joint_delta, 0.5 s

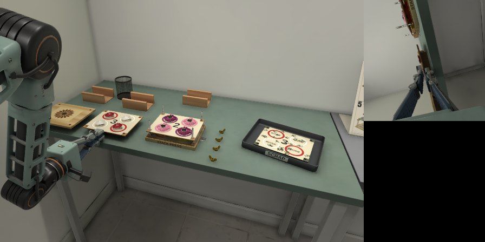R joints -10 70 19 118 11 -96 -106, 611 202 27, 99 11 -8, -8 -1 -100, 8. Torso joints 302. Base. Camera 118 -325 478, 79 35 -51, 42 -91 1

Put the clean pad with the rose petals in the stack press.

R497509488452492526500501 B500500500
